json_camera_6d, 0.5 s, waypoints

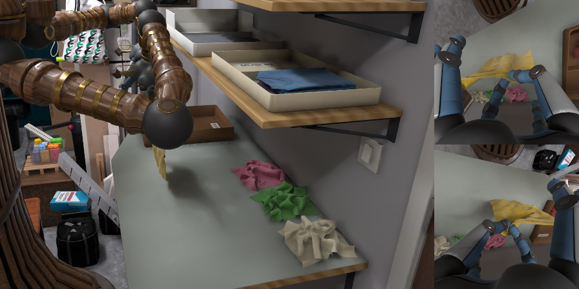R -208 -115 1311, -8 79 61, 34 -55 76, 0, tips 0 -1 177, 115 0 177, 2 17 175, -116 0 177. L -243 -195 1475, 3 98 18, -65 -12 75, 0, tips 0 19 175, 116 0 177, 2 -1 177, -116 0 177. Camera 1552, 3 -91 -41
{"right": {"position": [-0.208, -0.115, 1.311], "rotation": [-0.936, -0.270, 0.225, 0.341, -0.551, 0.762], "gripper": 0.000, "thumb": [0.000, -0.001, 0.177], "index": [0.115, 0.000, 0.177], "middle": [0.002, 0.017, 0.175], "ring": [-0.116, 0.000, 0.177]}, "left": {"position": [-0.243, -0.195, 1.475], "rotation": [-0.762, 0.137, -0.633, -0.647, -0.118, 0.753], "gripper": 0.000, "thumb": [0.000, 0.019, 0.175], "index": [0.116, 0.000, 0.177], "middle": [0.002, -0.001, 0.177], "ring": [-0.116, 0.000, 0.177]}}

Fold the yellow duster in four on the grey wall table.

{"right": {"position": [-0.208, -0.114, 1.311], "rotation": [-0.937, -0.268, 0.225, 0.341, -0.550, 0.762], "gripper": 0.000, "thumb": [0.000, 0.024, 0.158], "index": [0.116, 0.000, 0.177], "middle": [0.000, -0.016, 0.151], "ring": [-0.116, 0.000, 0.177]}, "left": {"position": [-0.243, -0.195, 1.476], "rotation": [-0.763, 0.137, -0.632, -0.646, -0.119, 0.754], "gripper": 0.000, "thumb": [0.000, -0.002, 0.161], "index": [0.116, 0.000, 0.177], "middle": [0.000, 0.035, 0.146], "ring": [-0.115, 0.000, 0.177]}}
